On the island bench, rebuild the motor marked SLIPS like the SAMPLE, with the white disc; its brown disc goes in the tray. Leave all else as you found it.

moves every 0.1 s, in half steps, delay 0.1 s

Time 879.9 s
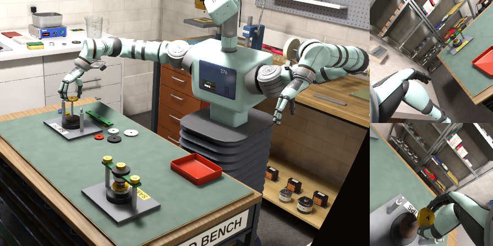C523 R398653659499600499426499433040t513512605i520564605m506565605e424624749 L579620562500600500564500577081t513510603i518411604m503410605e648591627

R501474552
R501488573
R501496588
R500498596
R500504596
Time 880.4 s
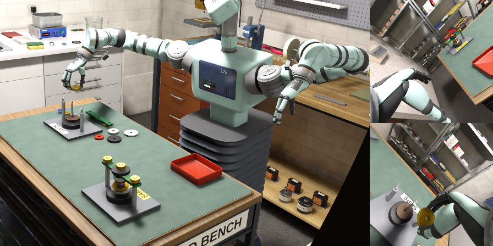C523 R398648675499600499426498433040t513512605i520563605m506565606e429615764 L579620562500600500564500577081t513510603i518411604m503410605e648591627

R501514592
R500536582
R501556567
R501574544
R501586525
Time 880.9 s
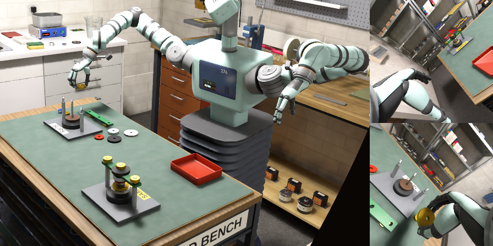C523 R398656698499600499426498433040t513512605i520563605m506565606e445595780 L579620562500600500564500577081t513510603i518411604m503410605e648591627

R498590512
R501586504
R504568501
R504548501
R502530501
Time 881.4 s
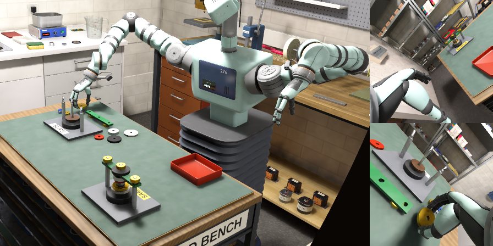C523 R398680701499600499426499433040t513512605i520563605m506565606e440603779 L579620562500600500564500577081t513510603i518411604m503410605e648591627

R502518501t501509499i499496500m500496499
R502508501t500503500i500499500m500498500
Rt500499500i500501500m500501500
Ri500501500m500501500
Rt500497500i500502500m500502500
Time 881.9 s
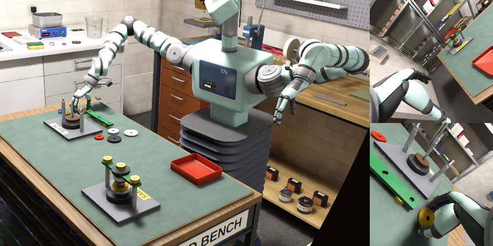C523 R398685701499600499426499433042t512511605i520565606m505566606e439607779 L579620562500600500564500577081t513510603i518411604m503410605e648591627

Rt500497500i500502500m500502500
Rt501493500i500507500m500506500
Rt501490500i500508500m500509500
Rt501488500m500510500
Rt501488499m500507499
Rm500504499
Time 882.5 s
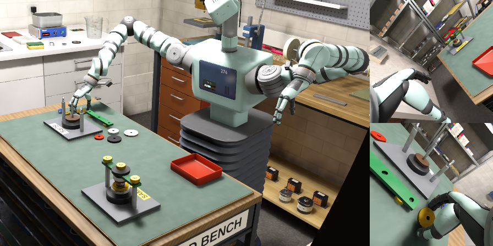C523 R398685701499600499426499433055t513507605i521573606m506575606e439607779 L579621562500600500564500577081t513510603i518411604m503410605e648591627

Rt500497500m500500499
Rt500504500i499499500m500498500
Rt500510501i499497500m500495501
Rt500513500i499495500m500494500
Rt500513500i500495500m500495500
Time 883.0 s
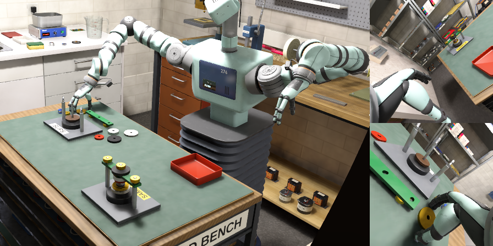C523 R398685701499600499426499433060t513502604i520573606m506576605e439607779 L579620562500600500564500577081t513510603i518411604m503410605e648591627

Rm500496500
Rt500497500i500505500m500502501
Rm500503500
Rt500494500
R501496502t500493500i500503500m500504500
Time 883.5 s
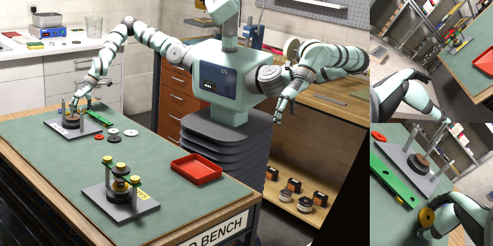C523 R398685701499600499426499433053t513507605i520573606m505572605e439607779 L579621562500600500564500577081t513510603i518411604m503410605e648591627

R503486503t500491499i500504500m500504500
R501466502498498499500t500494499
R501436502497498497500t500499500m500502500
R501410502493500496500
R501396498492500493500
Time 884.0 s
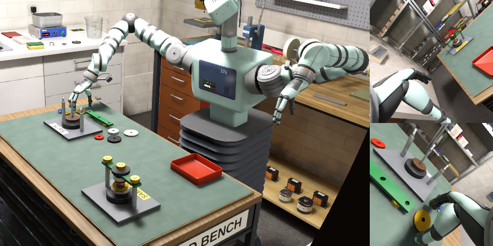C523 R398678701500600498427499432066t513499604i520578606m506577605e441601779 L579620562500600500564500577081t513510603i518411604m503410605e648591627

R499394489494500494500t501500500i500501500m500502500
R502402467494500494500t500499500
R500418444492500493500
R499446420492500491500
R500470404492500491500e426604448
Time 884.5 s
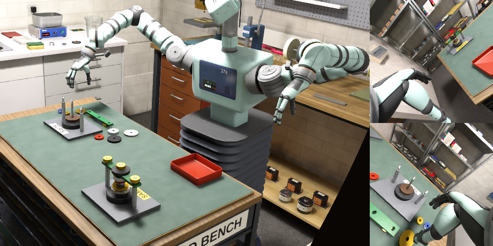C523 R398650692507599490426499432067t513499604i520579606m506579605e440602778 L579620562500600500564500577081t513510603i518411604m503410605e648591627

R498488397492500493500t500501500
R500494398493500496500
R503498409493500496500
R505506428491500495500
R503520457491500495500
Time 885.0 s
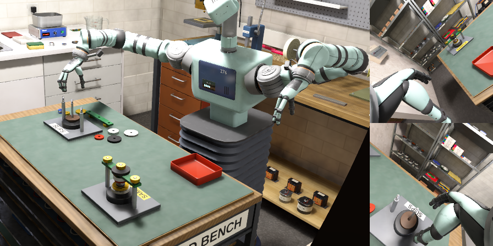C523 R398648666514598485427500432067t513500604i520579606m506579605e427620760 L579620562500600500564500577081t513510603i518411604m503410605e648591627

R501526482493502496500
R499516496
R499504502
hold
hold
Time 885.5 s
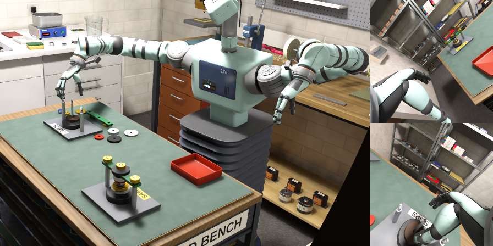C523 R398652660517597480426499433067t513500604i520579606m506579605e425624755 L579620562500600500564500577081t513510603i518411604m503410605e648591627

R502510501
R501526502
R501540502
R501550502
R501556502
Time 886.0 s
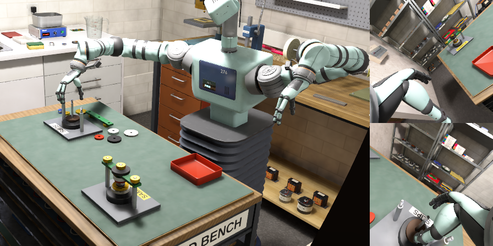C523 R398658660516597480426499433067t513500604i520579606m506579605e426627756 L579620562500600500564500577081t513510603i518411604m503410605e648591627

R501554502
R501546502
R501538502t500503500i500499500m500497500
R502530501t500505500i500497500m500495500
R502520501t500505500m500495500
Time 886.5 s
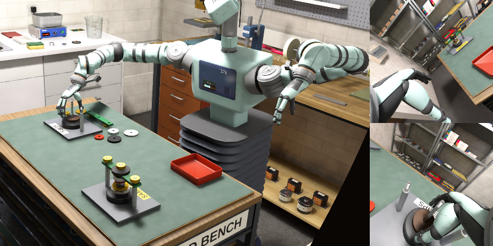C523 R398672660517597480426499433066t513500604i520579606m506579605e426633757 L579620562500600500564500577081t513510603i518411604m503410605e648591627

R501508502t500504500i500497500m500495500
Ri500497500m500497500
Ri500497500
Rt500504500i501500500m500498500
Rt500502500i501500500m500498500
Rt500505500i500497500m500495500
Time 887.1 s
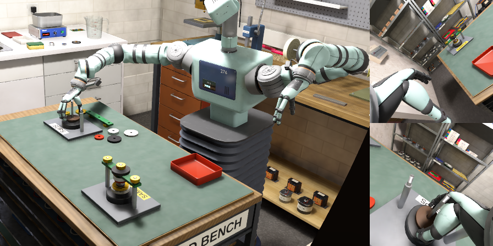C523 R398675660516597480426499433054t513506604i520574606m506572605e426634757 L579620562500600500564500577081t513510603i518411604m503410605e648591627

Rt499500500m500499500
Ri500496500
Ri500496500m500501500
Ri500496500
Ri500501500
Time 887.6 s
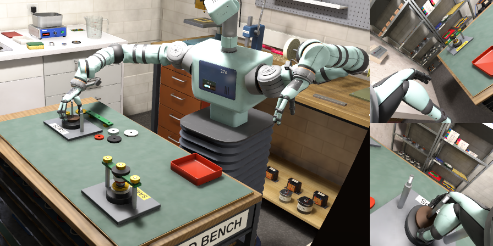C523 R398675660516597480426499433052t512506604i520570606m506572605e426634757 L579620562500600500564500577081t513510603i518411604m503410605e648591627

Rt501505500i500499500m500497500
Rt501510499i500497499m500495499
Rt501512499i499495499m500494499
hold
Rt500512499i499493500m500493499
hold
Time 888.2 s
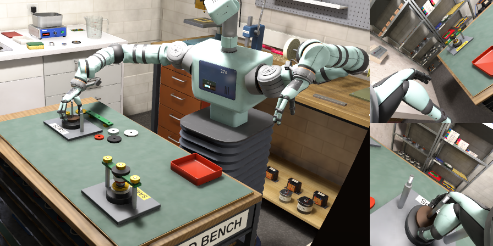C523 R398675660516597480426499433048t513509604i520569605m505570605e426634757 L579620562500600500564500577081t513510603i518411604m503410605e648591627

hold
R501482502
R501464502
R501450502
R501444502
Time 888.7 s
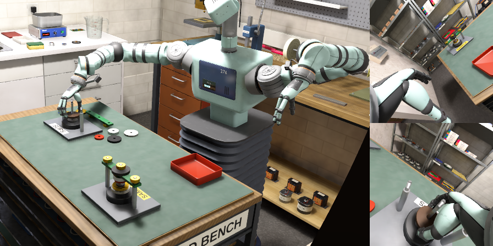C523 R398671660516597480426499433048t512509604i520569606m505570605e426633757 L579620562500600500564500577081t513510603i518411604m503410605e648591627

R501440502
R499438502
R499440502
R504440501
R514448494
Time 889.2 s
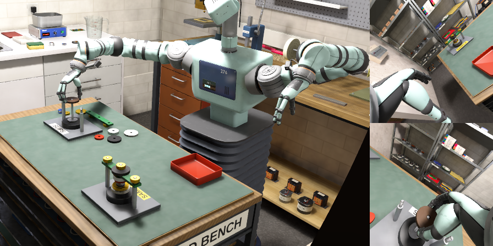C523 R398655660516597480426499433048t512509604i520569606m505570605e426626756 L579620562500600500564500577081t513510603i518411604m503410605e648591627

R529458486
R550474471502498501500
R570490461
R583498454501500502500
R588496451
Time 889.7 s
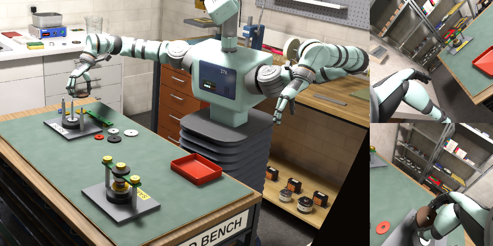C523 R411648652516597481426499432048t512509604i520568606m505570605e424623750 L579620562500600500564500577081t513510603i518411604m503410605e648591627

R590496450502500501500
R590496450
R590496450
R590498450500500500500
R590498450501500502500
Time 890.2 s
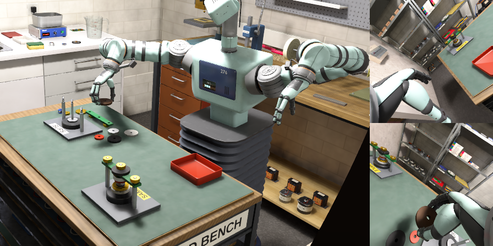C523 R436648638515597483426499433048t512509604i520568606m505570605e423623733 L579621562500600500564500577081t513510603i518411604m503410605e648591627

R590496450
R590496452502498501500
R590496452
R588496451500500500500e535496412
R588496451500500500500
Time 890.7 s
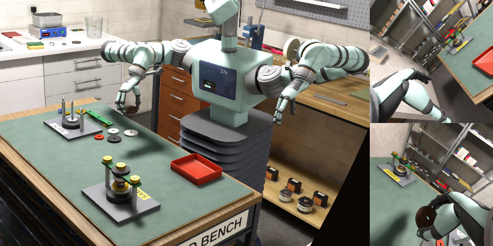C523 R460648623513598484426499432048t512509604i520568606m505570605e428620709 L579621562500600500564500577081t513510603i518411604m503410605e648591627

R590498452
R590496452502500501500
R588496451
R588496451
R590496452499500502500
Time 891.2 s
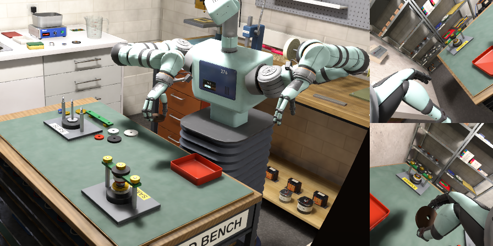C523 R485648608512598486426500432048t512509604i520568606m505570605e443615686 L579621562500600500564500577081t513510603i518411604m503410605e648591627

R588496451e577496438
R588498451500498500500e585504440
R587504453
R582520456500500500500
R573540459
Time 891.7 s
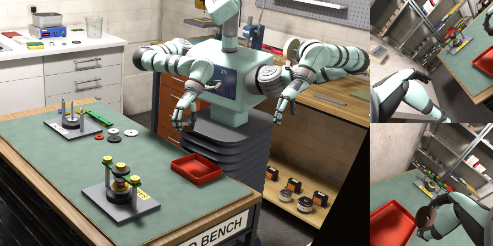C523 R510649594511599488426500432048t512509604i520568606m505570605e465613669 L579621562500600500564500577081t513510603i518411604m503410605e648591627

R555564471500500500500
R532586483
R512594493499498502500
R502594501e513546498
R499576504500500500500e511524497
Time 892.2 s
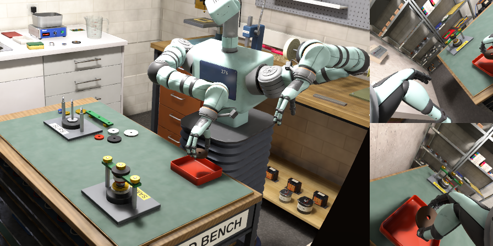C523 R521671588509599489427500432048t512509604i520568606m505570605e480624662 L579621562500600500564500577081t513510603i518411604m503410605e648591627

R499554504e511508497
R501534504500500500500e509500497
R499518504t501509500i500496500m500495500e507498498
R499508504t500503500i500499500m500498500
Rt500499500i500501500m500501500
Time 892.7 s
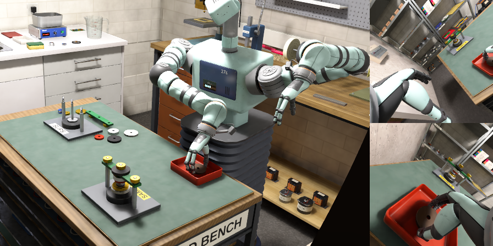C523 R521683588509599490426500432048t512508604i520569606m505570606e482626662 L579621562500600500564500577081t513510603i518411604m503410605e648591627

Rt500499500i500501500m500501500
R499496502t500498500i500502500m500502500
Rt500498500i500503500m500503500
Rt500495500i500506500m500506500
Rt500494500i500507500m500506500
hold
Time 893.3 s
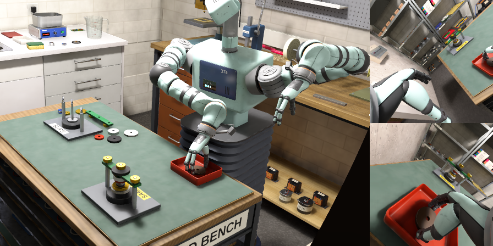C523 R521683588509599490427500432056t512505604i520573606m506574606e482626662 L579621562500600500564500577081t513510603i518411604m503410605e648591627

Rt501498500
hold
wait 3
R498496506
hold
hold
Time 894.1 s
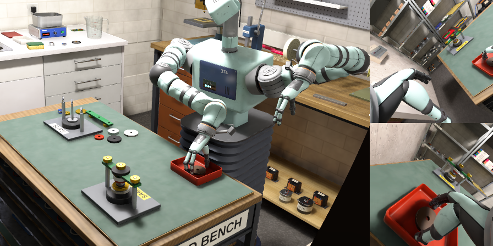C523 R520683588509599490427500432065t513501604i521578606m506578606e482626662 L579621562500600500564500577081t513510603i518411604m503410605e648591627

R499496502
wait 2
R499488504
R499476504t500499500i499501500m500501500e502478499
R499464504e502468499
R498456506
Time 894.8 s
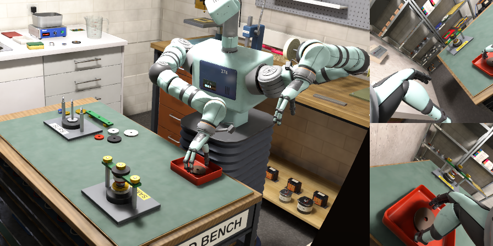C523 R520681588509599490427500432065t513500604i520578606m506578606e482624662 L579621562500600500564500577081t513510603i518411604m503410605e648591627

R489452515502500501500i500501500
R477456527503500503500
R459472544
R444488562501500502500
R432496573503500503500
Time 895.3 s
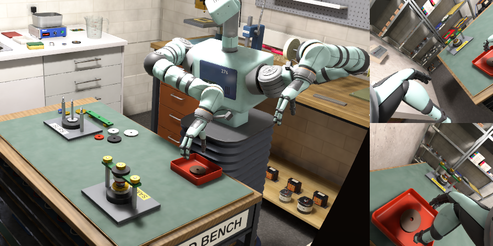C523 R515671593508599490427499432067t513500604i520579606m506579605e474616665 L579621562500600500564500577081t513510603i518411604m503410605e648591627

R428498579
R428498579505500504500
R426498578
R426500578503502503500
R428500580505502504500
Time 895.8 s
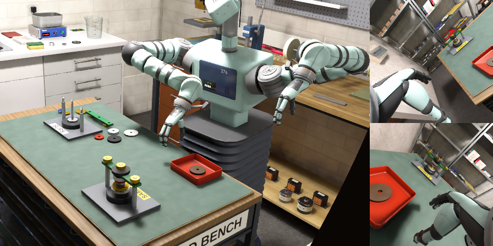C523 R496671614506600492427499432067t513500604i520579606m506579605e452611677 L579621562500600500564500577081t513510603i518411604m503410605e648591627

R428498580
R426498578503500503500
R426500578505500504500
R428500580
R428498579503500503500
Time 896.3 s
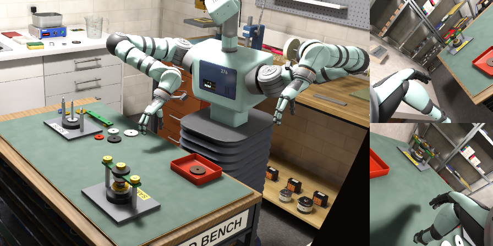C523 R476671635503600495427499432067t513500604i520579606m506579605e435608698 L579621562500600500564500577081t513510603i518411604m503410605e648591627

R429502575503500503500
R438516567505502504500
R450532556
R469540534503500503500
R487538515503500503500
